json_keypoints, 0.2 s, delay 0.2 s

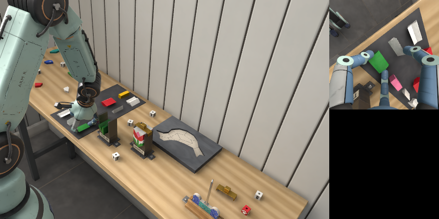R 336 172 26, 2 37 -93, 89 41 19, 67, tips 0 -34 147, 47 27 147, -31 20 147. Base. Camera -158 -640 820, 62 50 -61, 67 -74 8
{"arm": {"points": [333.1, 127.8, 136.9, 296.8, 154.4, 17.4, 374.6, 190.3, 33.6], "thumb": [0.0, -34.4, 147.3], "index": [46.9, 27.0, 146.5], "middle": [-30.6, 19.5, 147.4]}, "base": [0.0, 0.0, 0.000]}

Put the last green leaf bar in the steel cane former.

{"arm": {"points": [337.8, 120.0, 174.7, 308.2, 146.3, 55.8, 372.3, 176.9, 68.5], "thumb": [0.0, -30.5, 146.5], "index": [47.2, 27.3, 146.5], "middle": [-26.5, 13.7, 146.3]}, "base": [0.0, -0.1, 0.000]}
